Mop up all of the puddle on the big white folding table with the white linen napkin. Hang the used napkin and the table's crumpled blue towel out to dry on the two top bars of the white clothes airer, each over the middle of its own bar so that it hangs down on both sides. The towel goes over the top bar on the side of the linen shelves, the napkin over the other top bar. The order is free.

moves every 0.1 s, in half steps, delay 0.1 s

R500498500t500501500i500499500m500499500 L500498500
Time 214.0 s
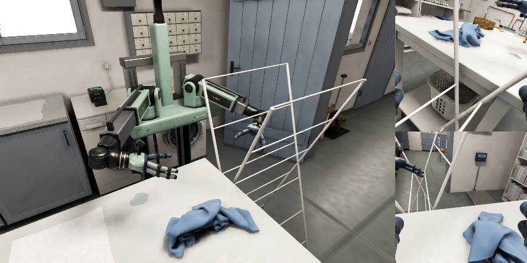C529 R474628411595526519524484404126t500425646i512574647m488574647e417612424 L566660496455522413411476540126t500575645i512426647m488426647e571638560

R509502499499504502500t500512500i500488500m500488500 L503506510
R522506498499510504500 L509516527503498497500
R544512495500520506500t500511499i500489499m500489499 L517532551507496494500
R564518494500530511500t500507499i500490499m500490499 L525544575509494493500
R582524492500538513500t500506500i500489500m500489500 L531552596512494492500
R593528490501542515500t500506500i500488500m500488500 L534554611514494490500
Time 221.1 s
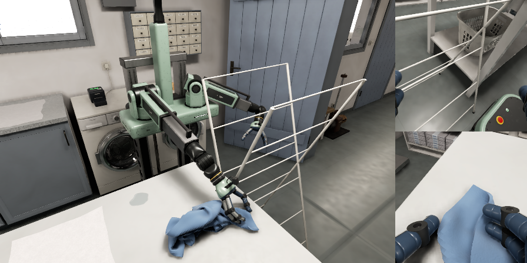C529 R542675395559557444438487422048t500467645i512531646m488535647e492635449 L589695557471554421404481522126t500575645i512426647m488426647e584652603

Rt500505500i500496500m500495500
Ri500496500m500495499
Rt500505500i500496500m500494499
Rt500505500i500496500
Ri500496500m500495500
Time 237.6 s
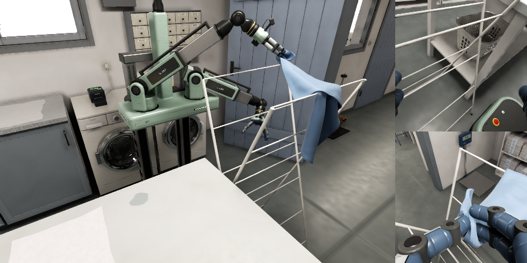C529 R595549515581557487485500401000t500503642i512517645m488519645e524529528 L589682557471554421404481522126t500575645i512426647m488426647e584639603

R516592399501518503500
R523576385500528504500
R525564381502536507500
R523546391503544510500
R519534403505548510500
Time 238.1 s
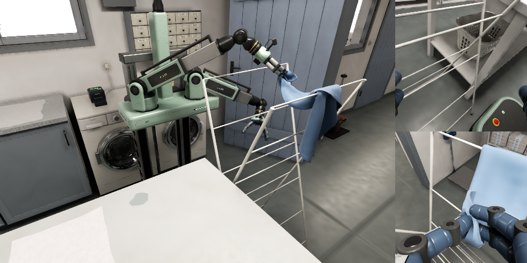C529 R596569498577560478472500404000t500503642i512517645m488519645e527543518 L589682557471554421404481522126t500575645i512426647m488426647e584638603

R515522420505546510500
R512512434505542508500
R509506452504534508500
R506502466502526505500m500486495
hold
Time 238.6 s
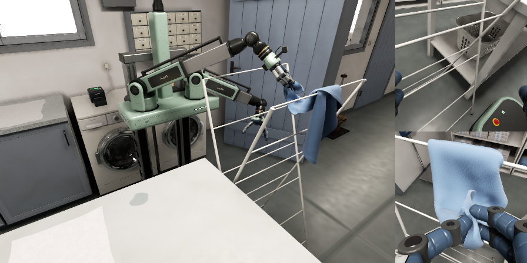C529 R599574482563565459445501416000t500504642i512517645m488519645e538544514 L589682557471554421404481522126t500575645i512426647m488426647e584639603

hold
hold
R499498497500502500500
hold
hold
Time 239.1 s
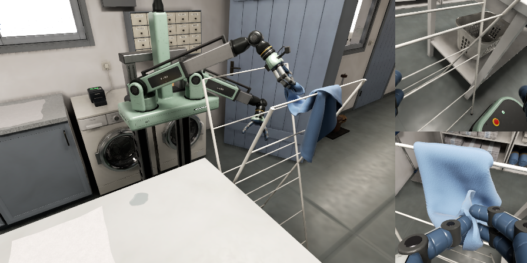C529 R600574479560566455440500420000t500504642i512517645m488519645e541544513 L589682557471554421404481522126t500575645i512426647m488426647e584639603

hold
hold
hold
hold
hold
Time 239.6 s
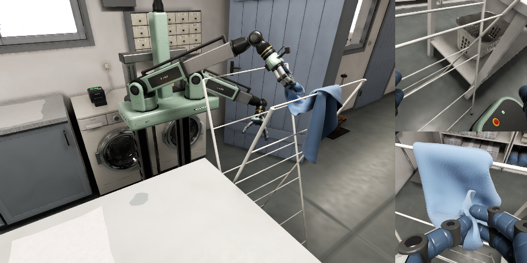C529 R600575479559566455439500421000t500504642i512517645m488519645e541544514 L589682557471554421404481522126t500575645i512426647m488426647e584639603

hold
hold
hold
hold
hold
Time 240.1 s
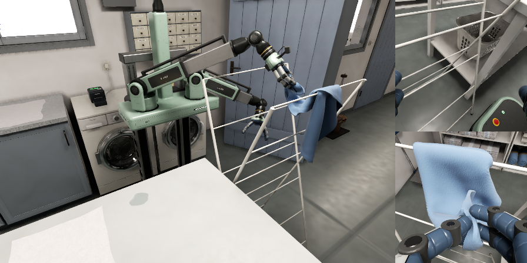C529 R600574479559566455439500421000t500504642i512517645m488519645e541544514 L589682557471554421404481522126t500575645i512426647m488426647e584639603

hold
hold
hold
hold
hold
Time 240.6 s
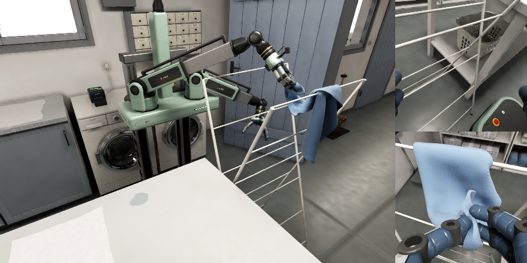C529 R600574479559566455439500421000t500504642i512517645m488519645e541544514 L589682557471554421404481522126t500575645i512426647m488426647e584639603

hold
hold
hold
hold
hold
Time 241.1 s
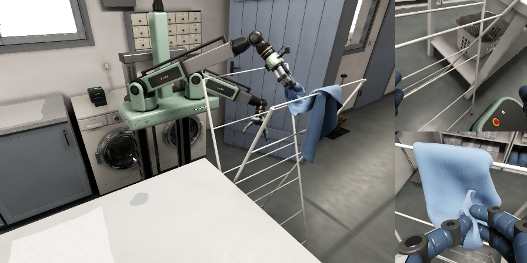C529 R600574479559566455439500421000t500504642i512517645m488519645e541544514 L589682557471554421404481522126t500575645i512426647m488426647e584639603

hold
hold
Rt500515490i500483494m500488495
Rt500497499i500495498m500498499
Rt500471504i500512501m500511501
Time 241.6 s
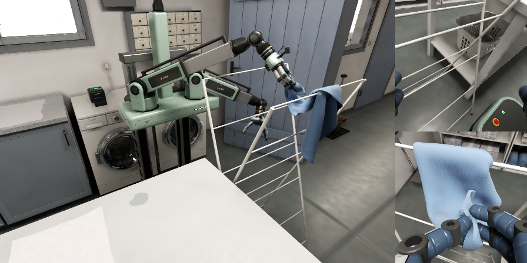C529 R600574479559566455439500421000t500504642i512517645m488519645e541544514 L589682557471554421404481522126t500575645i512426647m488426647e584639603

Rt500465504i500520501m500518501
Rt500460502i500521501m500520501
Rt500478500i500513501m500511501
Rt500490499i500505500m500504500
Rt500499500
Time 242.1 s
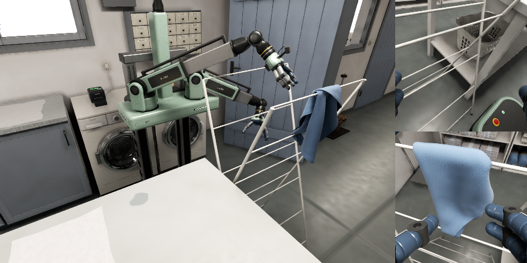C529 R600574479559566455439500421056t500463645i512536647m488537646e541544514 L589682557471554421404481522126t500575645i512426647m488426647e584639603

hold
hold
hold
hold
R491496495
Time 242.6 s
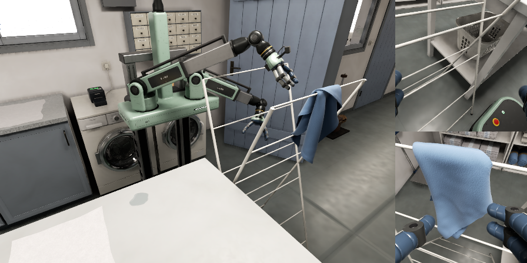C529 R600574479559566455439500421058t500462645i512537647m488537646e541544514 L589682557471554421404481522126t500575645i512426647m488426647e584639603

R474490484499498497500
R452482469
R424476453498496495500
R402470443496494494500
R384470432496494494500
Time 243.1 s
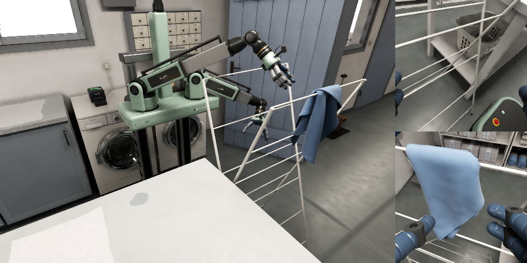C529 R594573476561565455440500420058t500462645i512537647m488537646e535543511 L589682557471554421404481522126t500575645i512426647m488426647e584639603

R375474428496494494500
R371478427496496494500
R371482427496496494500
R369488426
R369490426497498497500
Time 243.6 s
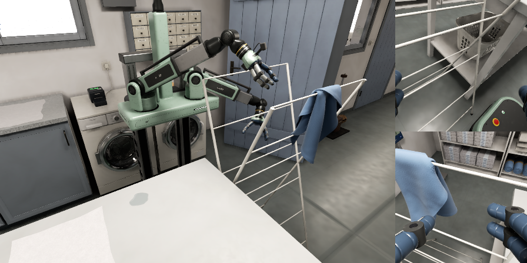C529 R570568462565561455443500418058t500462645i512537647m488537646e511542500 L589682557471554421404481522126t500575645i512426647m488426647e584639603

R369494428497498497500
R369496428
R368500430
R370508431
R370522435502502501500
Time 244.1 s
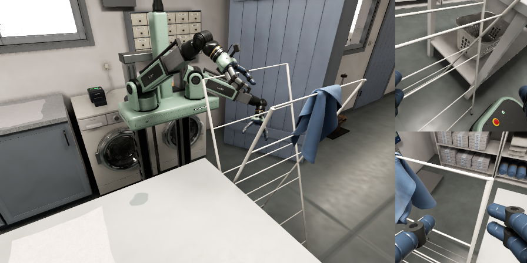C529 R544566447567559455445500417058t500462645i512537647m488537646e487543489 L589682557471554421404481522126t500575645i512426647m488426647e584639603

R371536440501504503500
R373550445503504503500
R376562450502506505500
R379570453502506505500
R381576458502508505500
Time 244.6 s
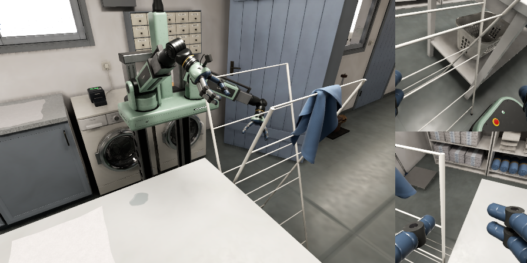C529 R518574435566560455443500418058t500462645i512537647m488537646e466549481 L589682557471554421404481522126t500575645i512426647m488426647e584639603

R383580459502506505500
R386584462504506506500
R386586462504506506500
R385584464504506506500
R383582463504506506500
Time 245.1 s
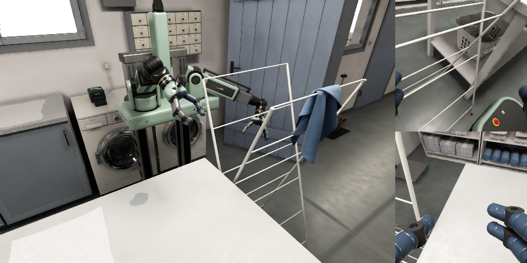C529 R495590427562563453440500420058t500462645i512537647m488537646e449562477 L589682557471554421404481522126t500575645i512426647m488426647e584639603

R383580463506504507500
R380576462506502507500
R378572461505500508500
R376570461507498509500
R376568461507496509500
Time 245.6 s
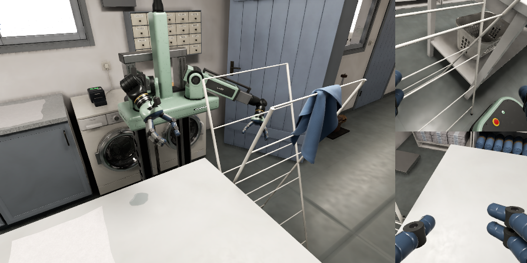C529 R471606420558567454438500421058t500462645i512537647m488537646e432573471 L589682557471554421404481522126t500575645i512426647m488426647e584639603

R376568461508496512500
R375568463508494512500
R375568464510492514500
R375568464510490514500
R374568466511488517500
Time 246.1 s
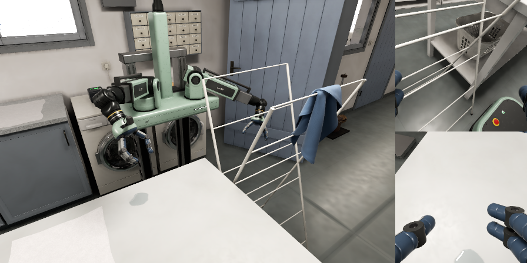C529 R446620412555573460441500419058t500462645i512537647m488537646e415580461 L589682557471554421404481522126t500575645i512426647m488426647e584639603

R374566466511486517500
R373566468512486519500
R375566469512484519500
R377564470512484519500
R384560472510484519500
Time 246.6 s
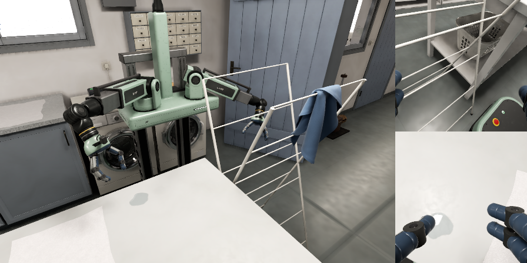C529 R421634406549582471449500414058t500462645i512537647m488537646e396587448 L589682557471554421404481522126t500575645i512426647m488426647e584639603

R400552476509486516500
R425540483506490513500
R455524490
hold
R494500498501498503500
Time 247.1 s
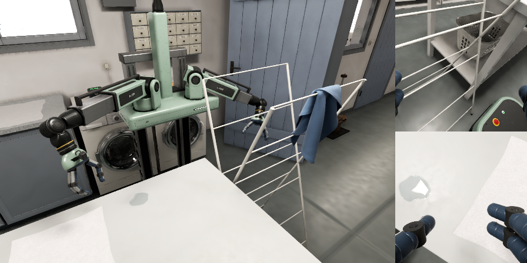C529 R402645402543588480457501410058t500462645i512537647m488537646e383592438 L589682557471554421404481522126t500575645i512426647m488426647e584639603

hold
hold
R499498497500498506500
R496500492499496515500
R494502487499492525500
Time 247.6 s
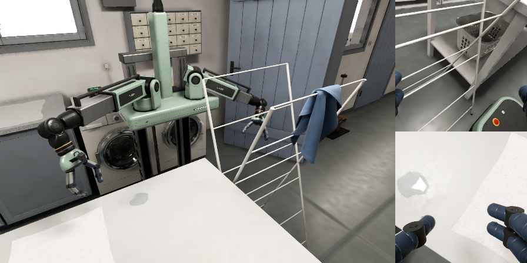C529 R401645401542589481458500409058t500462645i512537647m488537646e383592437 L589682557471554421404481522126t500575645i512426647m488426647e584639603

R493506485503490533500
R490514481505488538500
R489524479509484540500
R487542476513482541500
R487560476517482540500
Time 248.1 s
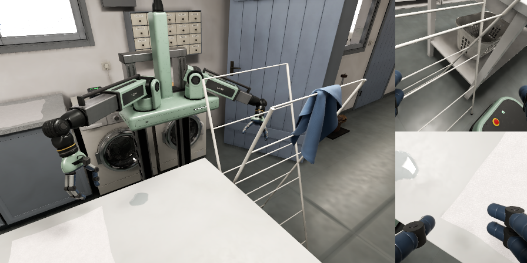C529 R399647399524596485465494407058t500462645i512537647m488537646e391590432 L589682557471554421404481522126t500575645i512426647m488426647e584639603

R489582479519484535500
R490598481517486528500
R494602487513490517500
R496594492
R499578497
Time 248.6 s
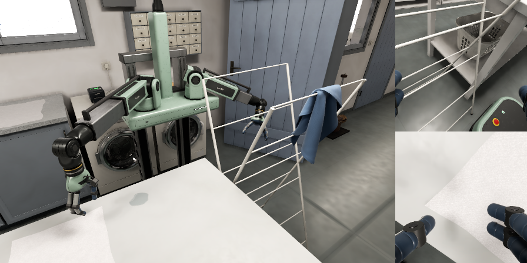C529 R396663395503600498476498403058t500462645i512537647m488537646e399601421 L589682557471554421404481522126t500575645i512426647m488426647e584639603

R500562500
R502540501
hold
hold
hold
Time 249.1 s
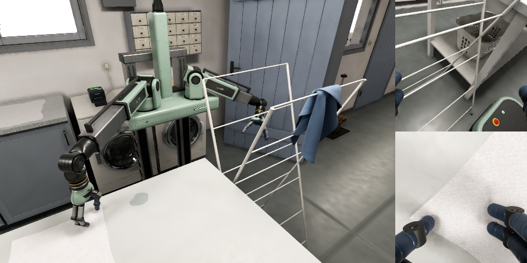C529 R396675394501600499477499403058t500462645i512537647m488537646e399611420 L589682557471554421404481522126t500575645i512426647m488426647e584639603

hold
hold
hold
R500496500
hold
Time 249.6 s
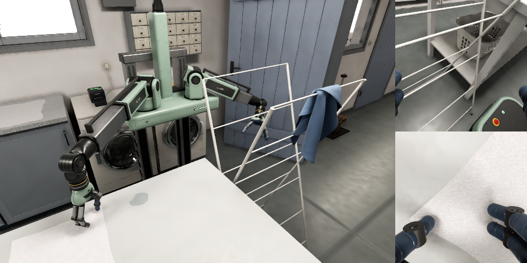C529 R396675394501600499477499403058t500462645i512537647m488537646e399612420 L589682557471554421404481522126t500575645i512426647m488426647e584639603

hold
hold
hold
R500500500
R500502500
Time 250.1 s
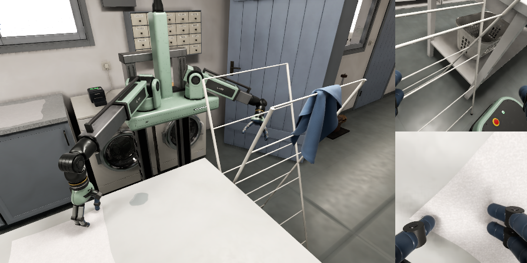C529 R396675395501600499477499403058t500462645i512537647m488537646e399611420 L589682557471554421404481522126t500575645i512426647m488426647e584639603

R500504500
hold
R500502500
R500502500
hold
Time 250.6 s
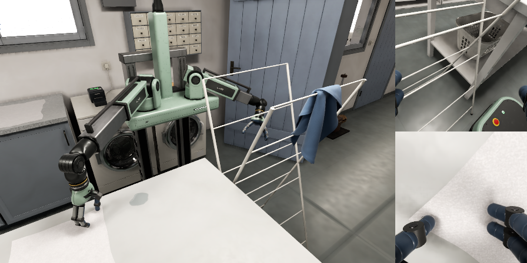C529 R396676395501600499477499403058t500462645i512537647m488537646e399612420 L589682557471554421404481522126t500575645i512426647m488426647e584639603

hold
hold
hold
R500502500
hold
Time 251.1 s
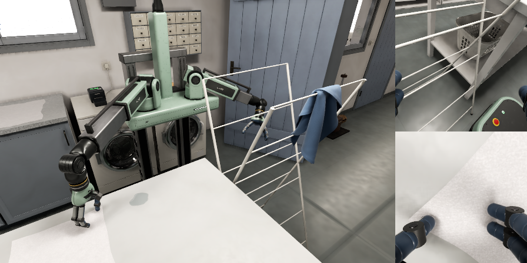C529 R396676395501600499477499403058t500462645i512537647m488537646e399612420 L589682557471554421404481522126t500575645i512426647m488426647e584639603

R501504498
hold
hold
Rt500505500i500495500m500495500
R502504501
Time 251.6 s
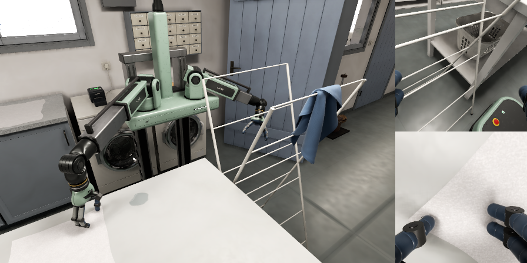C529 R396676394501600499477499403058t500462645i512537647m488537646e399612420 L589682557471554421404481522126t500575645i512426647m488426647e584639603

Ri500495500
Rt500505500i500495500m500495500
R500506500t500505500i500495500m500495500
Rt500505500i500495500
Rt500505500i500495500m500496500
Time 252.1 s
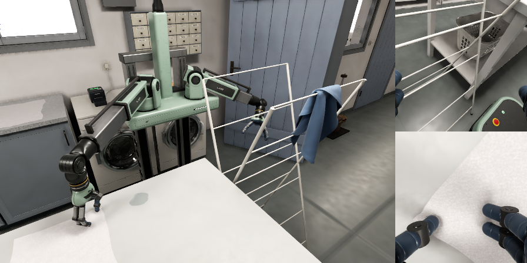C529 R396676395501600499477499403046t500467645i512531647m488531646e399612420 L589682557471554421404481522126t500575645i512426647m488426647e584639603

R501504498t500505500i500495500m500496500
Ri500495500m500496500
Rt500505500i500495500m500496500
R500506500499500502500i500495500m500496500
Rt500504500i500495500m500496500
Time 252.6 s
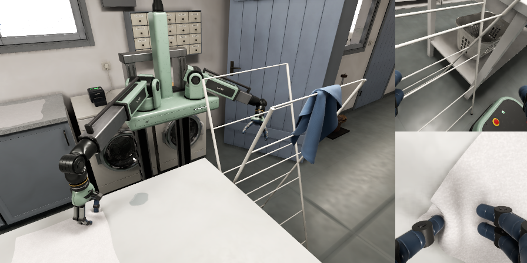C529 R396676395501600499477499403035t500473645i512524647m488525646e399612420 L589682557471554421404481522126t500575645i512426647m488426647e584639603

R500504500t500504500i500495500m500496500
Rt500504500i500495500m500496500
Rt500504500i500495500m500496500
Rt500504500i500495500m500496500
Ri500495500m500496500
